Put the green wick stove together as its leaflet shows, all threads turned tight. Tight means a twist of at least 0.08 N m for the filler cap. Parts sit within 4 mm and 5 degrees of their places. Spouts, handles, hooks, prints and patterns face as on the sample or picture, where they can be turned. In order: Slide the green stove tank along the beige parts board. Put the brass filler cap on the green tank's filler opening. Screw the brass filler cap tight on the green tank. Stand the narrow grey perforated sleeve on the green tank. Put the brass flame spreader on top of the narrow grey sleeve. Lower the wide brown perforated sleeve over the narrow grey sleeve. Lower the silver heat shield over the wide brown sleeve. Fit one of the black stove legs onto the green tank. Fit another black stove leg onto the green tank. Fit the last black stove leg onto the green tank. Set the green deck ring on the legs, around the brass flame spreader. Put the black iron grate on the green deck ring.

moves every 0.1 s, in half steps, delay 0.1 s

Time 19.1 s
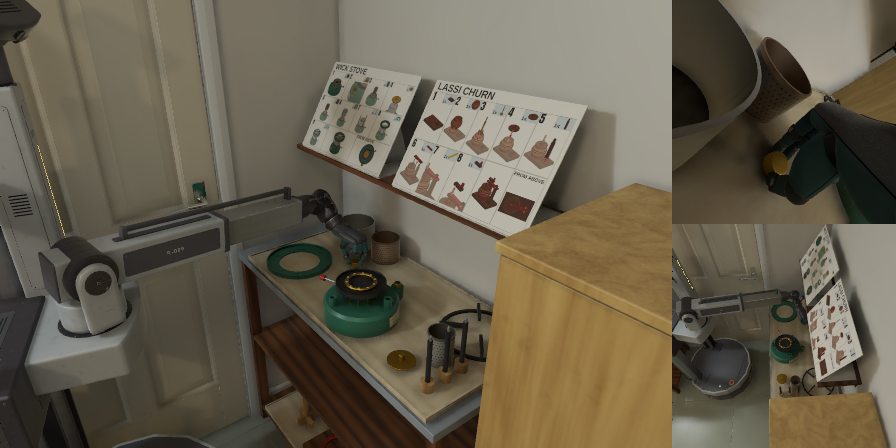C526 R510706603506598482594489468022t514522622i523559622m506559624r492529571l483530562e463655600

R504486496r500499496l501500498
R502468496500498500500t502520495i499494499m500491496r500499496l500501498
R504458490500492500500t502517496i499496499m500492496r500500496
R506456482500482500500l500501499
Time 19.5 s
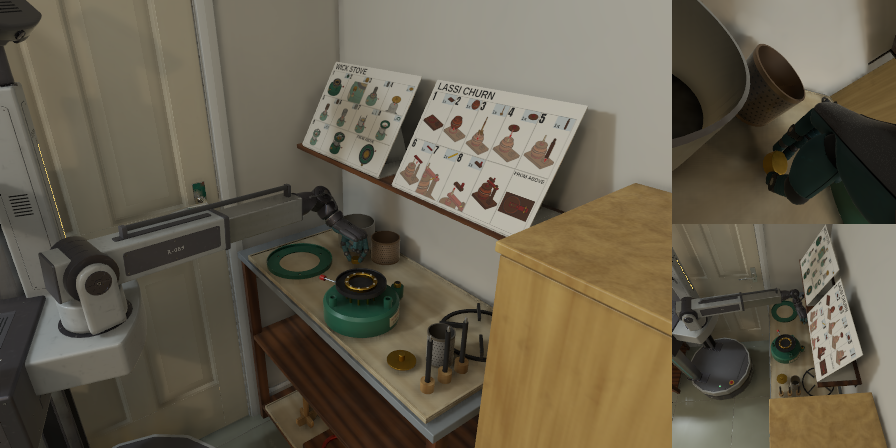C526 R511702603506598482594489469022t514522622i523559622m506559624r492528567l484530558e463653599

R510464474500474500500t501517496r500500497l500501499
R512472468502468500500r500500497
R514476466502466498500t501519495i499494498m499491496
R514480464500464498500t501520494i499493498m499490496r500501498
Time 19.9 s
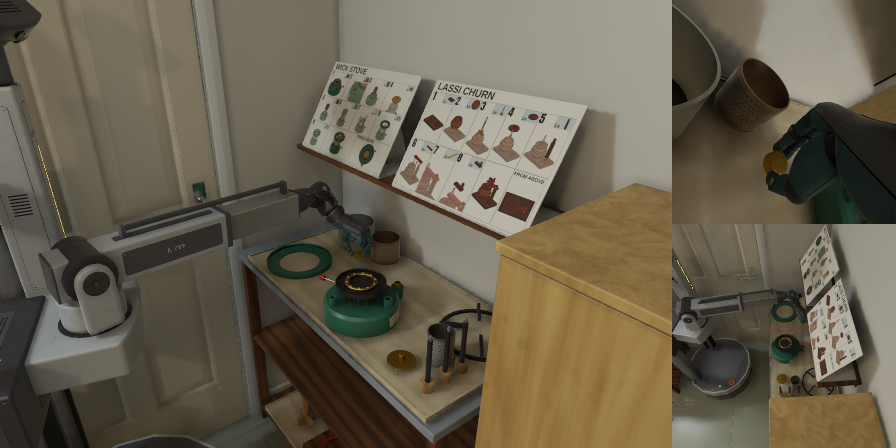C526 R513695597509598484599489489023t514522622i523560622m507560623r492528565l483531556e463646589

R512484464500464500500t501522494i499491498m499489495
R514486464500464500500
R514488464500464500500m500488495
R514488466500464502500t502521494
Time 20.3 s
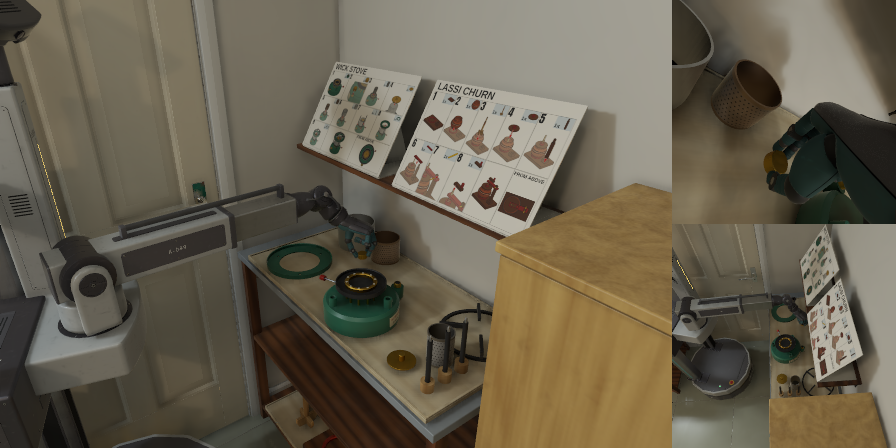C526 R516691590513598487598489516022t513523622i524560622m506560624r492529564l483531556e463643575

R516486464502464502500
R518486464502464500500
R516486464500464500500
R516488464500464500500
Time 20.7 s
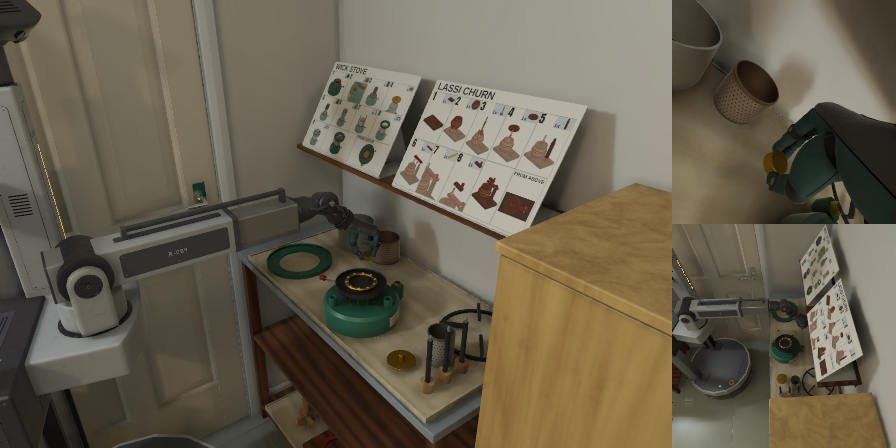C526 R519688583515598491590490541022t513523622i524559622m507560624r492529564l483531556e467640560

R516488464500464500500
R518486464500464500500
R518486464500464500500
R518488464500464500500
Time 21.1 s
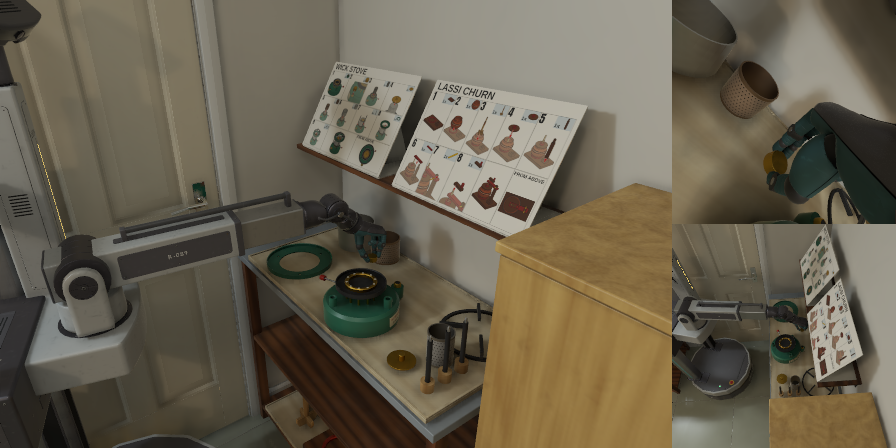C526 R523686576517598496576490564022t513523622i524559622m507560624r492529564l483531556e472638548

R518488464500462500500
R518488466500462500500
R518488466500464500500
R518490466500464502500
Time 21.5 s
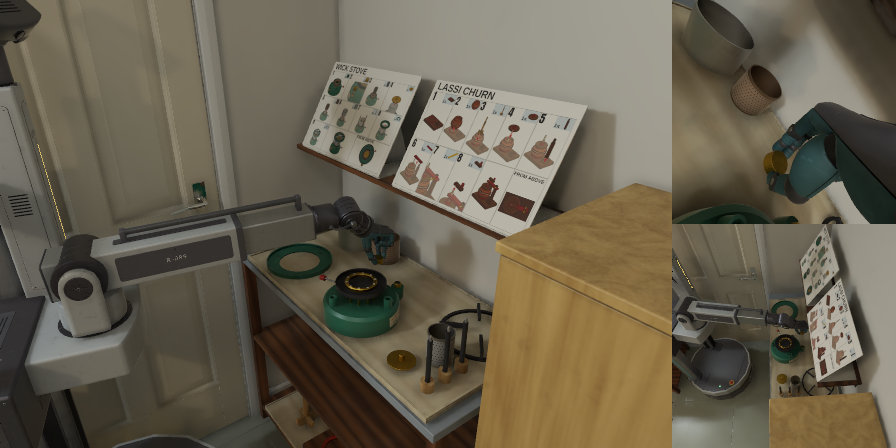C526 R526683569517598501555489583022t513523622i524559622m507560624r492529564l483531556e481636536

R520490464500464502500
R520488464500464500500
R518488466500464500500
R518490466500464500500
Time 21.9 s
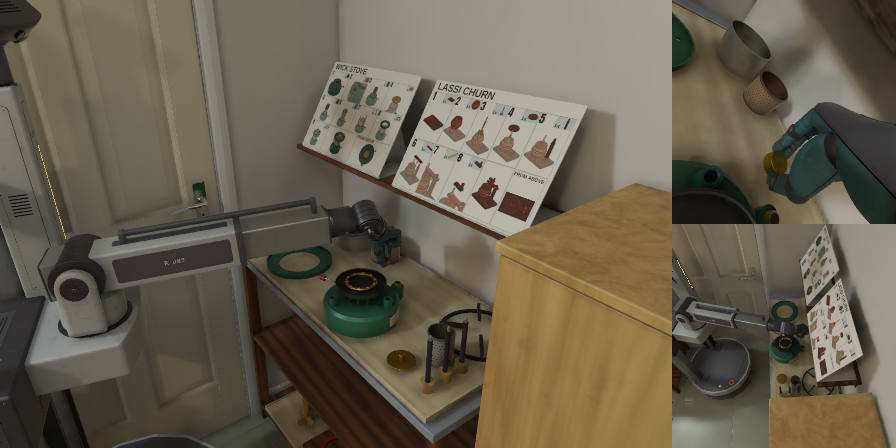C526 R530680562516598506531489594022t513523622i524559622m507560624r492529564l483531556e491634526

R520492466500464500500
R520494466500464502500t504522493i498493498
R520498466500464502500
R518502468500466500500
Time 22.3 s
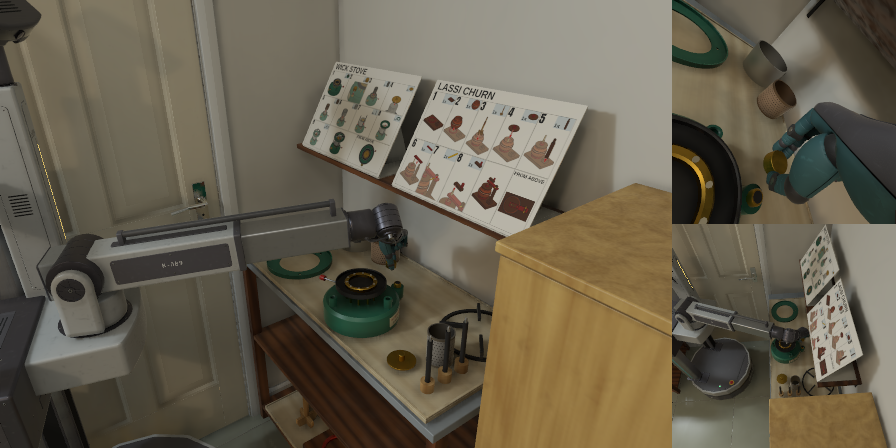C526 R534679555514598510505489599022t514523622i524560622m507560624r492529564l483531556e503632518

R516510472500470500500
R512518476500476502500t501519494i499494498m498489495
R508524484500484502500t501516496i500495499m498491496
R506526492498490500500
